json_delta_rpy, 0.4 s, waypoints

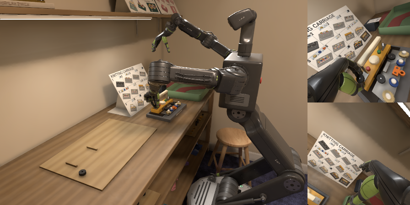R 563 -179 385, 0 0 -100, 100 0 0, 96, tips 15 -12 123, 21 106 124, 4 106 125, -13 107 122, -28 104 102. L 492 51 79, -12 -17 -98, -83 56 0, 21, tips 16 -28 124, 24 -64 126, 6 -65 125, -10 -42 57, -22 -42 52. Base. Camera -41 1133 574, 42 -83 -37, -89 -45 -1

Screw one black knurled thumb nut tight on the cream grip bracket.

{"right": {"position": {"x": 0.2, "y": 0.0, "z": -0.4}, "thumb": {"thumb_x": -0.1, "thumb_y": 0.0, "thumb_z": 0.0}}, "left": {"position": {"x": 0.2, "y": 0.0, "z": 0.3}, "rotation": {"roll": -0.1, "pitch": 0.1, "yaw": 0.2}, "grip": 0.20, "thumb": {"thumb_x": -0.1, "thumb_y": -0.7, "thumb_z": -0.1}, "index": {"index_x": -0.2, "index_y": -0.9, "index_z": 0.2}, "middle": {"middle_x": -0.7, "middle_y": 0.0, "middle_z": 0.0}, "ring": {"ring_x": 0.2, "ring_y": 1.1, "ring_z": 0.3}, "little": {"little_x": 0.6, "little_y": 0.0, "little_z": 0.6}}, "base": {"forward": 0.0, "left": 0.1, "turn_left": 0.0}}
